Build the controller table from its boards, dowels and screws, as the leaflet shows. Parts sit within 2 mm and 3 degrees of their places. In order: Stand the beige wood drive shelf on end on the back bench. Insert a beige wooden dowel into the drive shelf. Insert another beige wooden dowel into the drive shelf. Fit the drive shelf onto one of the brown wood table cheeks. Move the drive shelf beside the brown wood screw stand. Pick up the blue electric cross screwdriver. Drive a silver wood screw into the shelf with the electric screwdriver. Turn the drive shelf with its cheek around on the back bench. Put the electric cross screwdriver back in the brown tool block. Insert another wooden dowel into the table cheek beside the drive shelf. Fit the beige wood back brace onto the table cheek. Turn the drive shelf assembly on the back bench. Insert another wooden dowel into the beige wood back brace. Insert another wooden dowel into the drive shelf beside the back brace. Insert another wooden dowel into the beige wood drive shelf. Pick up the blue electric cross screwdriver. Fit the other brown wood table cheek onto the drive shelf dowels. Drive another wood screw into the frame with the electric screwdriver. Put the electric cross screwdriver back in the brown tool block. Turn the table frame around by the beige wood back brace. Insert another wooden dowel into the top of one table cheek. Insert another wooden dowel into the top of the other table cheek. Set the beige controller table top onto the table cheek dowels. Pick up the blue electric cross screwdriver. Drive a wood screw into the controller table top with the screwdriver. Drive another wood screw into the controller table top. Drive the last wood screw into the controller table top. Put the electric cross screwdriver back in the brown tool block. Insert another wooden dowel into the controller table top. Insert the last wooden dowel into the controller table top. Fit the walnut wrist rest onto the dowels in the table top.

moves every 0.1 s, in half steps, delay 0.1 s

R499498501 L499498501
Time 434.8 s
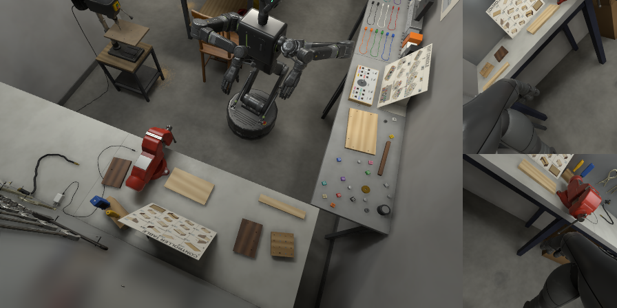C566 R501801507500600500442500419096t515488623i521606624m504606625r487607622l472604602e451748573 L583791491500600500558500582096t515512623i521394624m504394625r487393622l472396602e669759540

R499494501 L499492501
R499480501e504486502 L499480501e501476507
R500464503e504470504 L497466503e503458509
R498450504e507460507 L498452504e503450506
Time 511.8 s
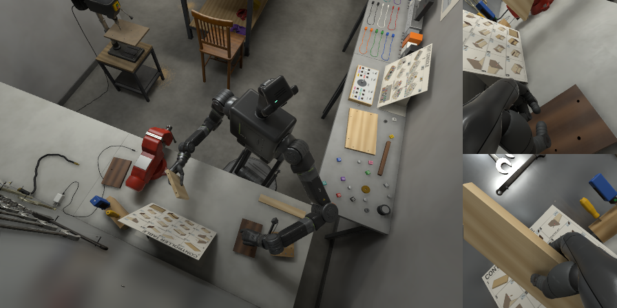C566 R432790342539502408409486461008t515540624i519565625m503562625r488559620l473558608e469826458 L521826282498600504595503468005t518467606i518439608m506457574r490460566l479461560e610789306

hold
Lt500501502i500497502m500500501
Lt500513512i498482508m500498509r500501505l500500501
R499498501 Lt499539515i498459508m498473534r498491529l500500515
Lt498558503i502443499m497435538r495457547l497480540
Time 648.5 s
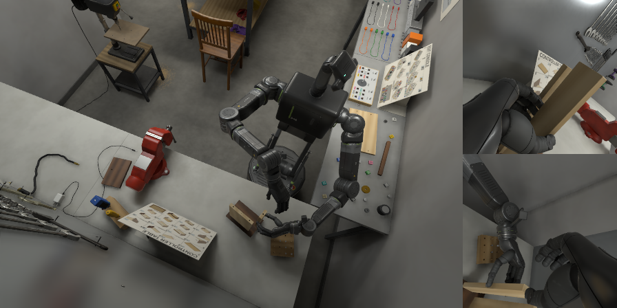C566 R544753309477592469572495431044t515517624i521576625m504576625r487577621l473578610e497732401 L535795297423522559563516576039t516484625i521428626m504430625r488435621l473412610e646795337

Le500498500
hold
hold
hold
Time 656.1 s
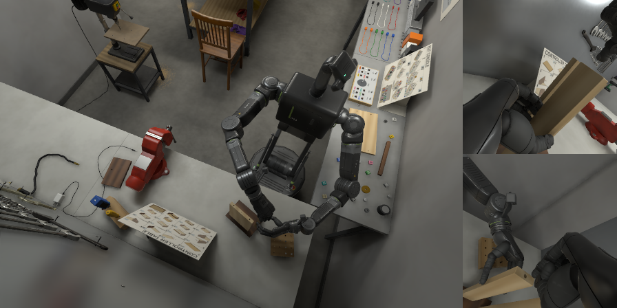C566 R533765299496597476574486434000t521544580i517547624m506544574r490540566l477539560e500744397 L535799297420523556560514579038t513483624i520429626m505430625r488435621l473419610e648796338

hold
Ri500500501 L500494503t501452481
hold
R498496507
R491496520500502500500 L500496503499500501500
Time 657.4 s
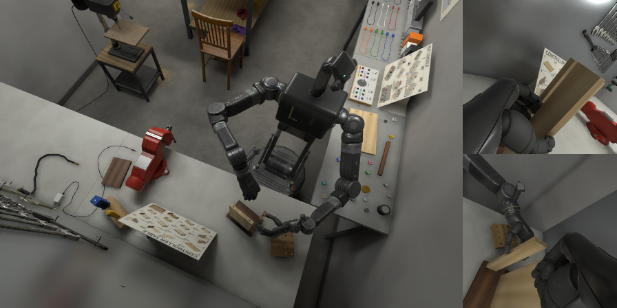C566 R517763323492598481561489422000t521544580i518547624m506544574r490540566l477539560e481744419 L535799297421524556560514579045t514486625i519425626m505427626r488432621l473416610e649796337

R448494593506520500500e464494587 Lt501509500i501488499m500486500r500485501l500487495
R448494593507520502500e471496586 Lt501506500m500490500r500488500l500491496
R448496593507520502500e477500586 Li501496500r500493500l500495498
R448496593506522500500e482500586 Lt500500501l499498499
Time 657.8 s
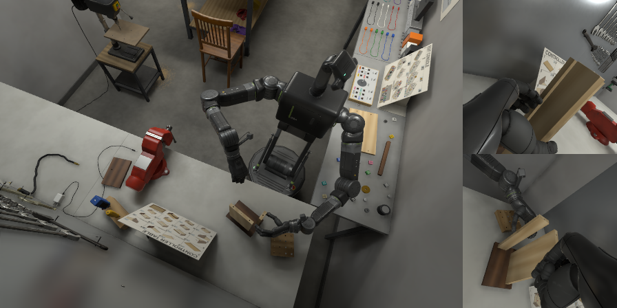C566 R506762343490598486549493413000t521544580i518547624m506544574r490540566l477539560e473743438 L535799297421524556560514579066t515494624i520413625m504413625r488415622l473405607e648796338

R449494595504522502500e486500593 L501496501t500499500l499500500
R452496595504522502500 Lt500499500l500502501
R452496595506524503500 L504498502l500503501
R451496593506524503500 L519494491l500504502
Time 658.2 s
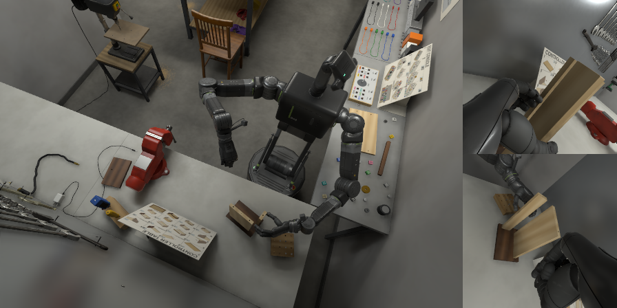C566 R495762363487599491534496406000t521544580i518547624m506544574r490540566l477539560e469743458 L535799297421524556560514579066t515494624i521412625m504412625r488412622l472404607e648796338

R452496592504524502500 L533486477t500497500i500503500m500503500r500503500l500499500
R457496585503524503500 L546476467497500497500t500491500i500508500m500508500r500508500l500503501
R461496578503522503500 L549462467493502493500t500488500i500512500m500512500r500512500l500509502
R470496559503516503500 L532442478486504485500t500495500i500502500m500501500r500505500l500512501
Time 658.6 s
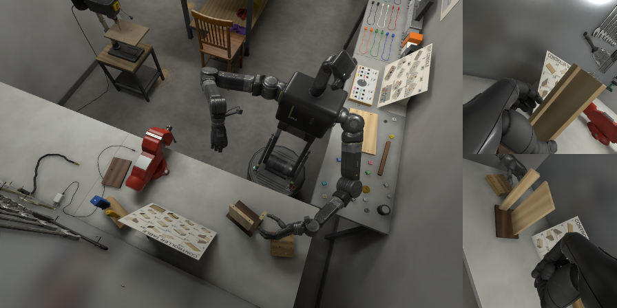C566 R484762382484599495517498402000t521544580i518547624m506544574r490540566l477539560e471745477 L540797293421525556560514579059t515490624i521416625m504416625r488416622l472407608e651794337

R479498539503510500500 L506426492479506478500t501481497i500509499m500504499r500504500l500510499e517422459
R490498521503506500500 L490414495472506474500t500499500i500504500m500504500r500503500l500498498
L486412497471504472500t500500501m500505500l500499499
L479412498474504472500t500499500i500502500m500501500l500503500
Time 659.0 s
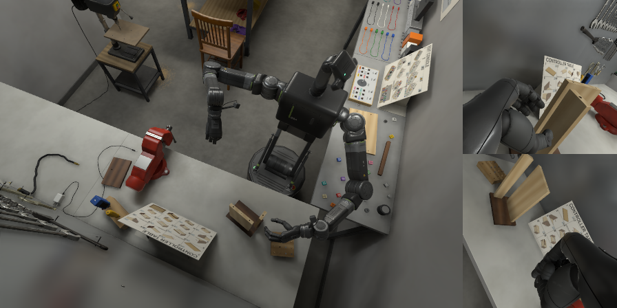C566 R479761391483599498508500400000t521544580i518547624m506544574r490540566l477539560e473745486 L543784290427543554565516574036t515475623i521426625m504423625r488424622l473420609e655780329

L475412499474504472500t500502500i500499500m500501500
L470416501474504472500t500502500i500499500
L466420502472504471500i500499500
L460430507474504472500
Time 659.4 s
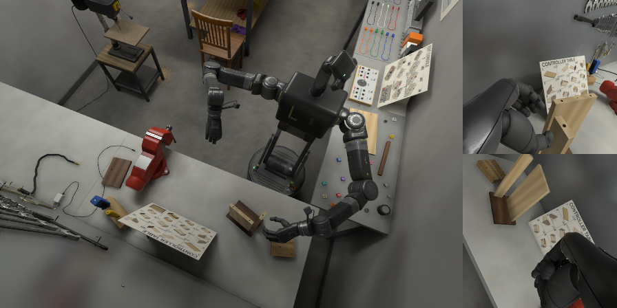C566 R478761391483599499508500400000t521544580i518547624m506544574r490540566l477539560e473745485 L538767289440566545570516570039t515479624i521426625m504425625r488425622l473423609e648762324

L457438510474502472500
L454448516474502472500e432418510
L454458519474502472500
L453472523474502472500
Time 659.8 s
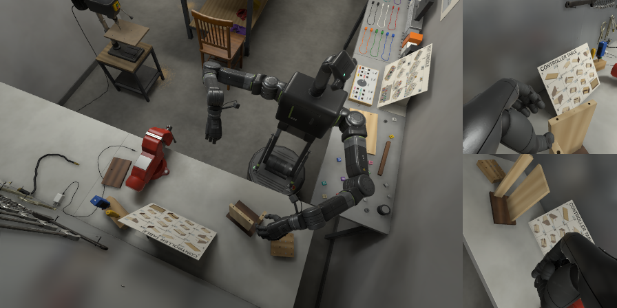C566 R478761391483599499508500400000t521544580i518547624m506544574r490540566l477539560e473745486 L529755290457584533575513565040t515481624i521426625m505425625r488425622l473423609e635745324

L451486527475502471500
L453502528475502471500
L455516531474500470500
L464530529477498470500
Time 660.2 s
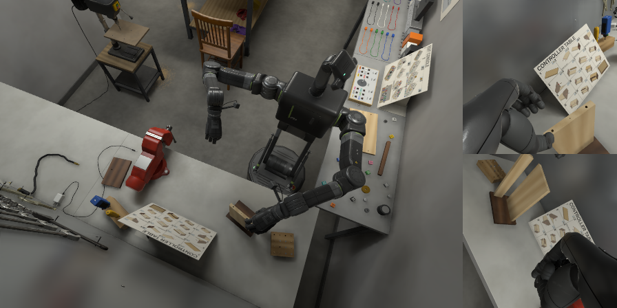C566 R478761391483599499508500400000t521544580i518547624m506544574r490540566l477539560e473745486 L519753295476596517578508562040t515481624i521426625m505425625r488425622l473423609e619734329

L471538528478498471500
L481540521484500477500
L490532512489500483500
L497516506495500491500
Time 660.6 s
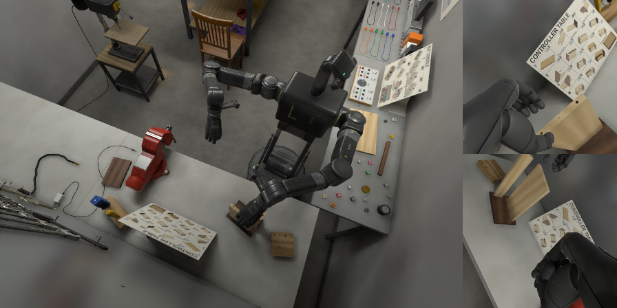C566 R478761391483599499508500400000t521544580i518547624m506544574r490540566l477539560e473745485 L513761299496600503579501562040t515481624i521426625m505425625r488425622l473423609e608731335

L503504503497500497500
hold
hold
hold
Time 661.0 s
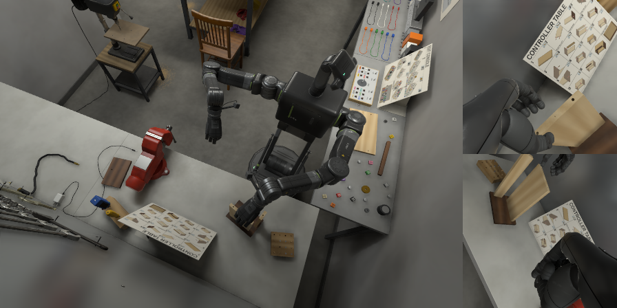C566 R478761391483599499508500400000t521544580i518547624m506544574r490540566l477539560e473745485 L512763300501600500579499562040t515481624i521426625m505425625r488425622l473423609e606732337

hold
hold
R504498499 L506498500
hold
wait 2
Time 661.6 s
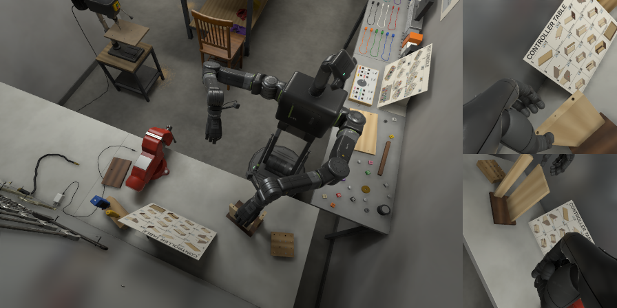C566 R479761391483599499508500400000t521544580i518547624m506544574r490540566l477539560e473745485 L513763300501600500579499562040t515481624i521426625m505425625r488425622l473423609e606732336

L504512499501500501500
L506526497
L506536497
L506538500e510512493
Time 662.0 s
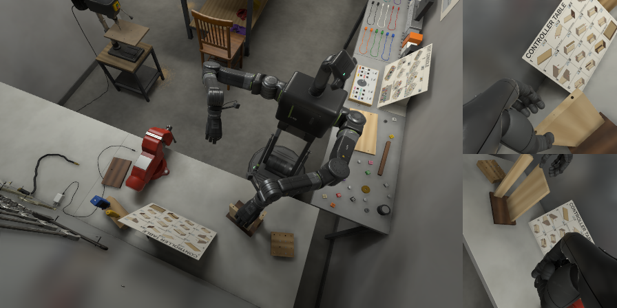C566 R479761391483599499508500400000t521544580i518547624m506544574r490540566l477539560e473745485 L513766300500600500579499562040t515481624i521426625m505425625r488425622l473423609e607733336

L504540502e509512495
R504496502 L504538502e503518494
L503532500
L503526500
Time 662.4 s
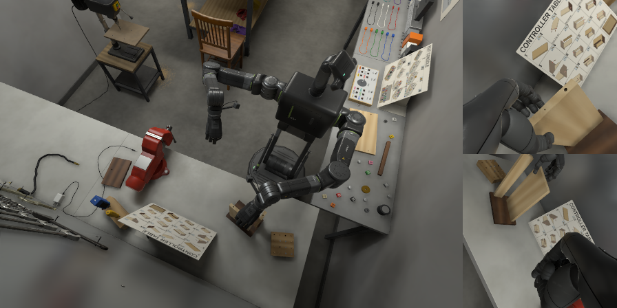C566 R479761391483599499508500400000t521544580i518547624m506544574r490540566l477539560e473745485 L513775299500600501579499562040t515481624i521426625m505425625r488425622l473423609e608737334

L504516502
hold
hold
Lt500497500i500502500m499502500r500503500l500503500
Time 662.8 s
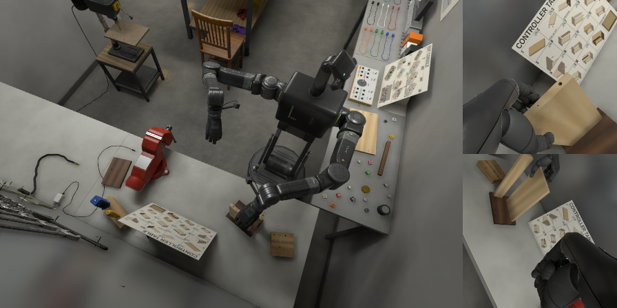C566 R479761391483599499508500400000t521544580i518547624m506544574r490540566l477539560e473745485 L513779299500600501579499562040t515481624i521426625m505425625r488425622l473423609e609739333

Lt500495500i500505500m499504500r500505500l500505500
Lm500505500r500505500l500505500
Lt500496500i500504500m500505500r500505500l500505500
Lt500496500i500504500m500505500r500505500l500505500
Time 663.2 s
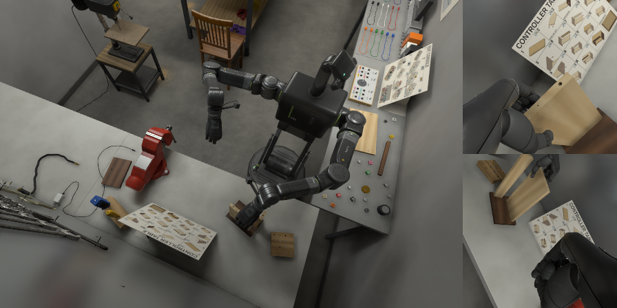C566 R479761391483599499508500400000t521544580i518547624m506544574r490540566l477539560e473745485 L513779299500600501579499562032t515476624i521430625m504429625r488430622l472428609e609739333

Lt500496500i500504500m500505500r500505500l500505500
Lt500496500i500499500m500505500r500505500l500505500
Lt500496500i500499500m500505500r500505500l500505500
Lt500496500m500502500r500505500l500505500
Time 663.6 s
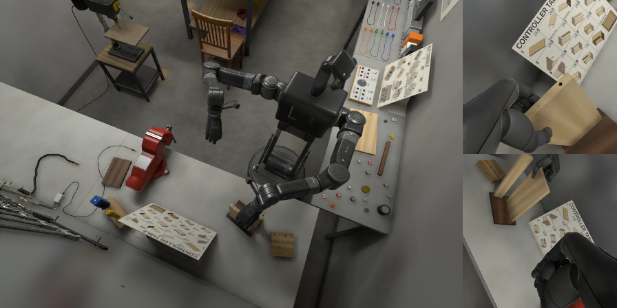C566 R479761391483599499508500400000t521544580i518547624m506544574r490540566l477539560e473745485 L513779299500600501579499562023t515472624i521432626m504435625r488436622l472434609e609739333

Lt500496500m500499500r500505500l500505500
Lt500496500r500503500l500505500
Lt500496500r500500499l500505500
Lt500496500l500505500
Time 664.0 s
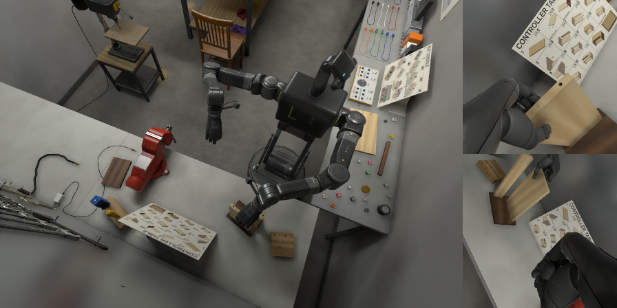C566 R479761391483599499508500400000t521544580i518547624m506544574r490540566l477539560e473745485 L513778299500600500579500562019t515467624i521431625m504435626r488440622l472440609e609739333

Lt500496500l500505500
Lt500496500l501500500
Lt500496500
hold
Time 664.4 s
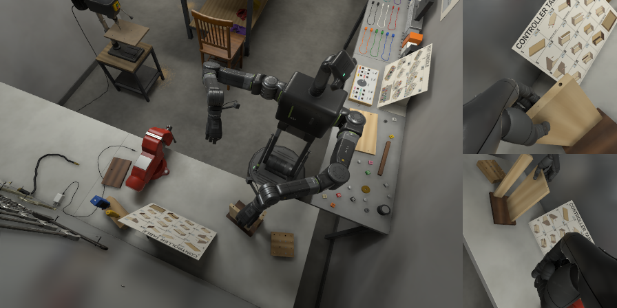C566 R479761391483599499508500400000t521544580i518547624m506544574r490540566l477539560e473745485 L513779299500600500579499561014t516463625i521431625m504435626r488439621l472444610e609739333

Lt501484494i500509498m500505498r500502499l500494500
Lt504468483i499519494m501510496r500504499
Lt506458472i499525490m501514494r500506498
Lt505462476i499523492m501512495
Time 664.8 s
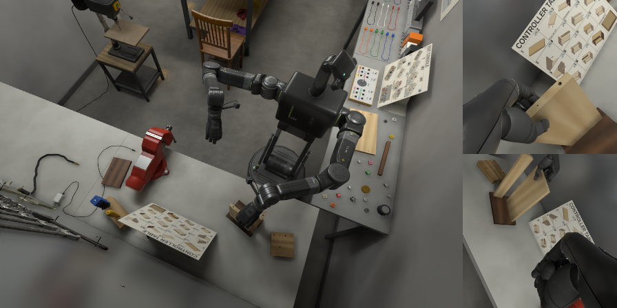C566 R479761391483599499508500400000t521544580i518547624m506544574r490540566l477539560e473745485 L513779299500600501579499562009t516458624i521433625m504436625r487439621l472438610e609739333

Lt503469483i500519494m500511496l500502499
Lt504466480i500521493m500512496r501506498
Lt505462476i500524491m501514495r501507498
Lt505460473i499525490m501514494
Lt505460474
L501488501r501507497
L503470500
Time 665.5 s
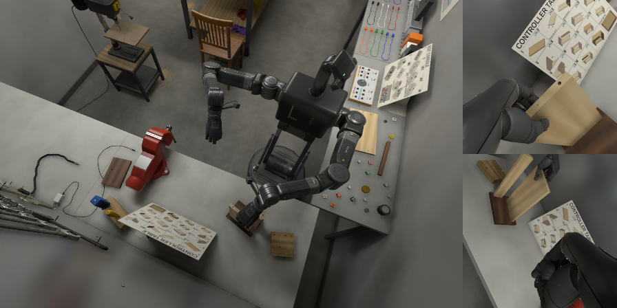C566 R479761391483599499508500400000t521544580i518547624m506544574r490540566l477539560e473745485 L513779299500600500579500561008t516458624i519433625m504436625r487440621l472439609e609739333

L506452500500506503500
L510442502500518503500r500503499
L517442506500530500500
L520448509500536500500
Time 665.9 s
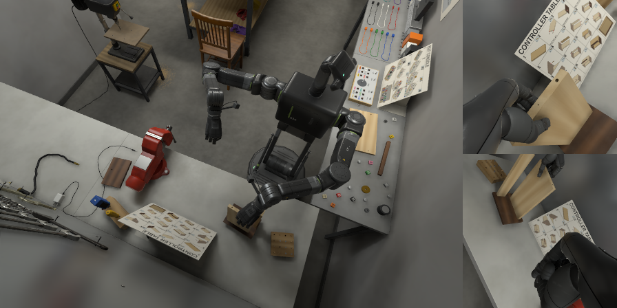C566 R478761391483599499508500400000t521544580i518547624m506544574r490540566l477539560e473745485 L513772299500600501582500557007t518458624i518433625m504438624r488444620l472439609e609737333

L525456512500538500500t502460473i502526490m501511495r500501500
L531464512501538501500
L536468515501538501500t501461474r500500501
L542472518500538500500
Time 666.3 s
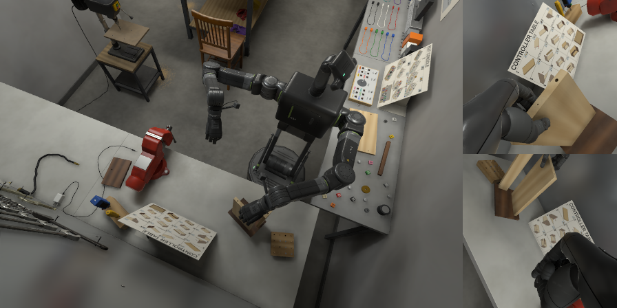C566 R479761391483599499508500400000t521544580i518547624m506544574r490540566l477539560e473745485 L518764301500600501594500533007t518458624i519433625m504438625r488443620l472439609e613735332

L549476523500540500500r500499500e537500487
L553478524500540500500t501461474r500498500e540502487
L556480524500538500500r500499500e537506487
L556482524501538499500t501461474r501505498e534508490
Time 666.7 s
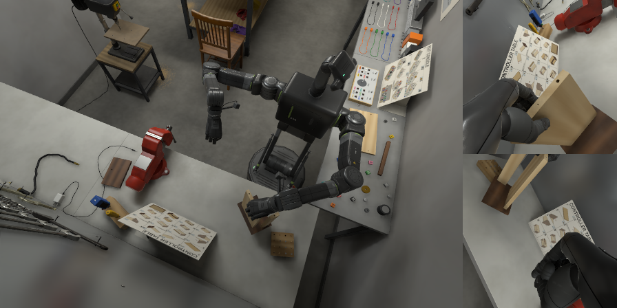C566 R479761391483599499508500400000t521544580i518547624m506544574r490540566l477539560e473745485 L527760305499600500600501505008t518458624i519433625m504437625r488441621l472439609e621736328

L557484523501538499500e533506491
L557486523501538499500e531506492
L559486524501540499500e527508494
L554484525500540500500e521502493
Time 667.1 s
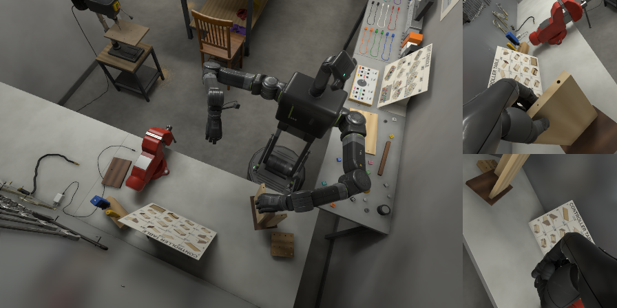C566 R479762391483599499508500400000t521544580i518547624m506544574r490540566l477539560e473745485 L538758310500600500597500477008t517458624i519433625m504437625r488441621l472439609e629738326

L548486521500534500500
L536488518501528499500t500461475
L525492512501518499500
L513492507501508499500
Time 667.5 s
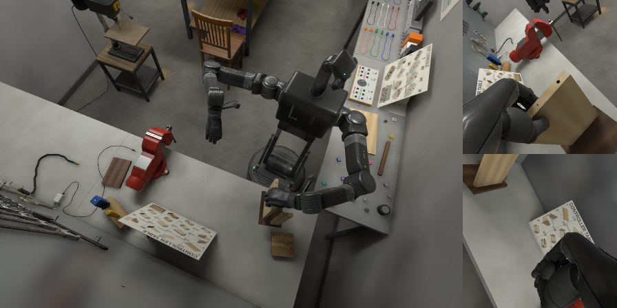C566 R479761391483599499508500400000t521544580i518547624m506544574r490540566l477539560e473745486 L547756314499600500589501454008t517458624i519433625m504437625r488441621l472439609e633739325

hold
hold
hold
hold
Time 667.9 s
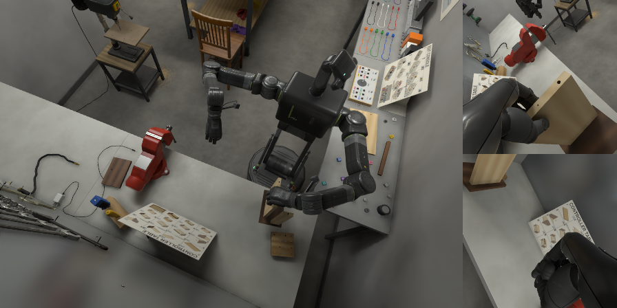C566 R479761391483599499508500400000t521544580i518547624m506544574r490540566l477539560e473745486 L548756315500600501587500451008t517458624i519433625m504437625r488441621l472439609e633739325

B501500499
B508496489
L503494500 B518489475
B525485466
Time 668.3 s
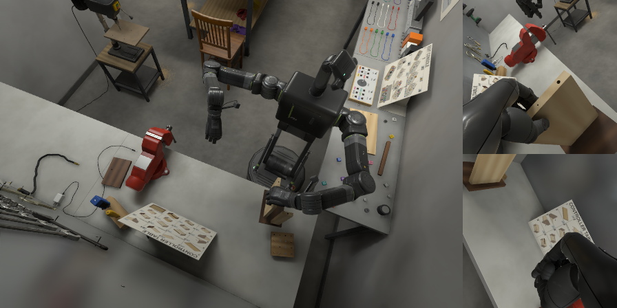C566 R478761392483598499507500400000t521544580i518547624m506544574r490540566l477539560e472745486 L547756315500600501586501450008t517458624i519433625m504437625r488441621l472439609e631739324

B523487469
B513493483
hold
hold
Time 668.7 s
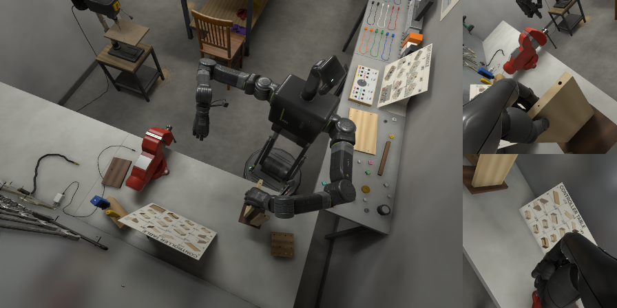C566 R462763396484599501499501400000t521544580i518547624m506544574r490540566l477539560e468745492 L524757314501600501582500443008t516459624i519433625m504437625r488441621l472439609e612739317

hold
hold
Lt499460474
hold
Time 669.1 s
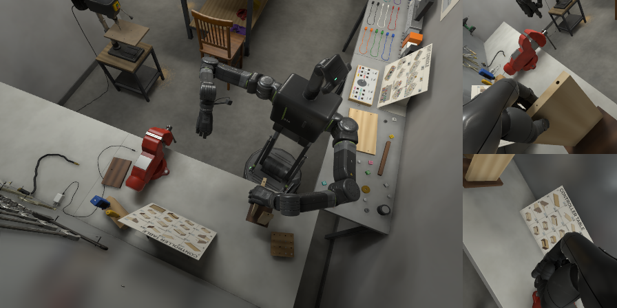C566 R467760398482598500499500400000t521544580i518547624m506544574r490540566l477539560e468745492 L530755315499600500582501443008t516458624i519434625m504437625r488441621l472439609e614739317

hold
hold
L513490505499500501500
hold
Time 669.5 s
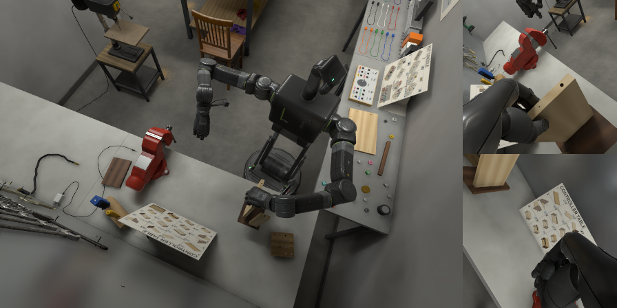C566 R464762397483599500499500400000t521544580i518547624m506544574r490540566l477539560e468745492 L527756314500600501582500443008t515459624i519434625m504437625r488441621l472439609e613739317

R504498502 L503494500
hold
hold
hold
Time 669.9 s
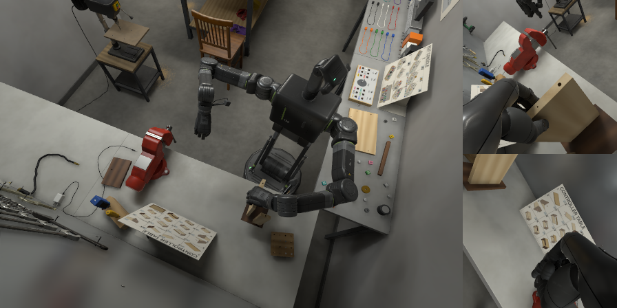C566 R465761397483599500499500400000t521544580i518547624m506544574r490540566l477539560e468745492 L528756315500600500582500443008t515459624i519434625m504437625r488440621l472439609e613739317

hold
hold
hold
hold
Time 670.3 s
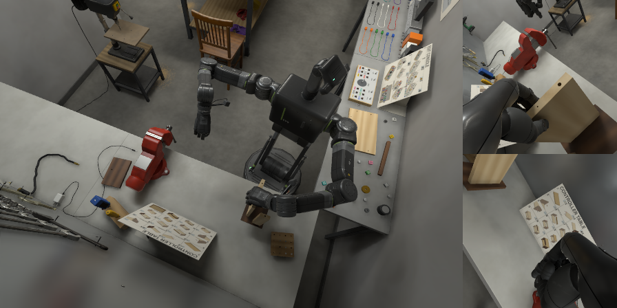C566 R465761397483599500499500400000t521544580i518547624m506544574r490540566l477539560e468745492 L527756315500600500582500443008t515459624i519434625m504437625r488440621l472439609e613739317

hold
L497504494t500461475r500507497
L491514484
L482530470501500501500
